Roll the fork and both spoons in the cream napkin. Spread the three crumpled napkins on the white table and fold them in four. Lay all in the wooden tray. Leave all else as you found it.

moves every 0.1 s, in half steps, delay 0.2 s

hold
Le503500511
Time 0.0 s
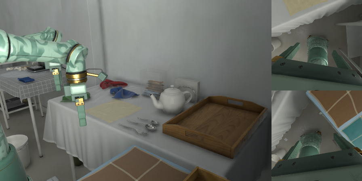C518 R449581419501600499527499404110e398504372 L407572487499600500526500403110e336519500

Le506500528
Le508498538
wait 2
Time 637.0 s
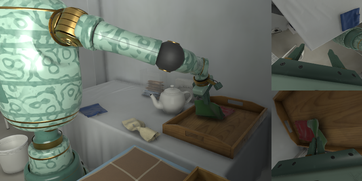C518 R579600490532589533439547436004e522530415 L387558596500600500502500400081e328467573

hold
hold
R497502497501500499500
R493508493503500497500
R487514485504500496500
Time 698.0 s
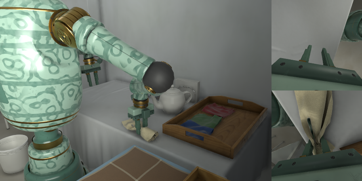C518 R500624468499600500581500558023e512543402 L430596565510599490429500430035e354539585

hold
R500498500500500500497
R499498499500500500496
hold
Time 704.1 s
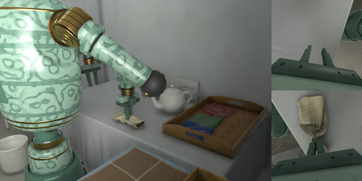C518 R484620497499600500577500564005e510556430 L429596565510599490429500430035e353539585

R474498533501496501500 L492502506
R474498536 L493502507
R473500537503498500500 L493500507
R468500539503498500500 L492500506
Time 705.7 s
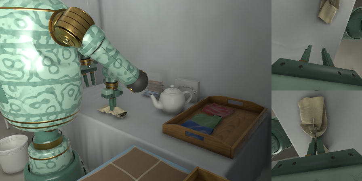C518 R461620527497600503572500570005e496561461 L423598571510599490430500428035e346537585

R483500515 L496500504500498500500
R485502513503500503500 L496502504
R486506512 L496500504
R487508510 L496500502
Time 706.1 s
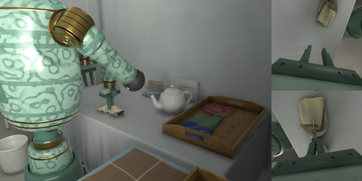C518 R458620531496600503571501570005e493562466 L421598573510599490431500428035e344537585

R493510507
R496510504501500501500 L499500501
R496508502
hold
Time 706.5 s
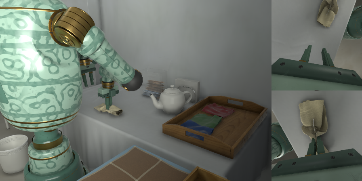C518 R456621533495600504571501570006e491562467 L421598573510599490431500428035e343537584

hold
hold
R500508500501500501511
hold
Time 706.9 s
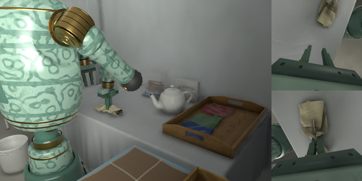C518 R455621534495600504571501570006e490562467 L421598573510599490431500428035e343536584

hold
hold
R500502500501500499511
hold
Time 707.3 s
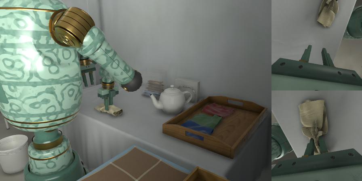C518 R455622534494600505571501570017e490562467 L421598573510599490431500428035e343537584

R500498500500500500500
hold
R500498500500500500512
hold
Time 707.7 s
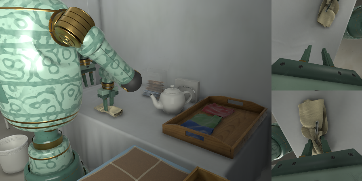C518 R455622534495600505571500570028e490563467 L421598573510599490431500428035e343536584

hold
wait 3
R500494497
R500486497
R501476499501500501500
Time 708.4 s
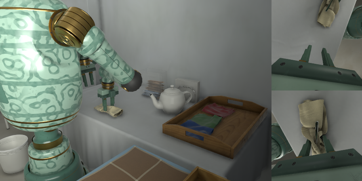C518 R455622534495600505571500570040e490562467 L421598573510599490431500428035e343536584

R503470497
R504466496501500501500
R506466494
R513464490501500501500
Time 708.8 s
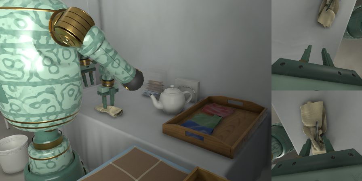C518 R455617534494600506571500570040e492561467 L421598573510599490431500428035e343536584

R522466483503498503497
R535464472e533490468
R546464466502498504500
R549466464502496504500
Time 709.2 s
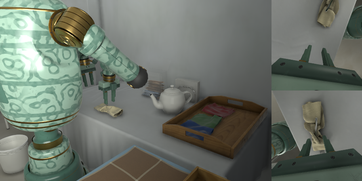C518 R458610531493599507571500571037e497558464 L421598573510599490431500428035e343536584

R547468465503496503500
R539476471
R528486480501498501497
R513494490499498501497
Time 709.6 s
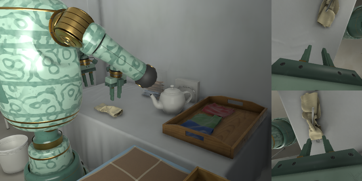C518 R468602524490599509569500572037e506555455 L421598573510599490431500428035e343537584

hold
R500498500500500500500
hold
hold
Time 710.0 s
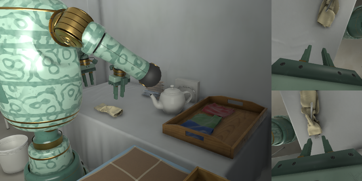C518 R472601521489599509568500573034e508553452 L421598573510599490431500428035e343537584

hold
R499502501500500500517 L507504493500500500516
R499504501500500500534 L517508483499500499532
R499508501 L528512471
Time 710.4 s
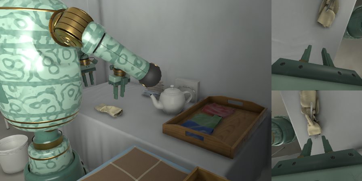C518 R472600521489599510569500573034e508553451 L421598573510599490431500428035e343537584

R499510501500500500516 L535516464499500499516
R497512503 L539520460497500497500
R497512503500500500516 L537518461497500497516
R497508503 L529514467
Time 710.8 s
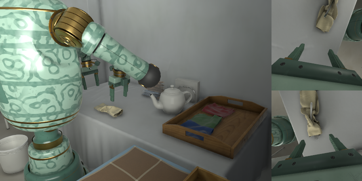C518 R471602522489599510568500573084e507554452 L426601568511599489431500428084e349540584

R499504501 L521510476499500499500
R500502500
L503500497
hold
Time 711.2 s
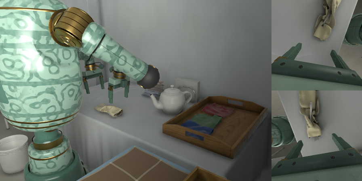C518 R471604523489599510568500573100e507555452 L433604561512599488431499428100e355544583

hold
R501500499500500500493 L508502494500500500486
R506500497500500500487 L518506487500500500471
R510498493 L529510478
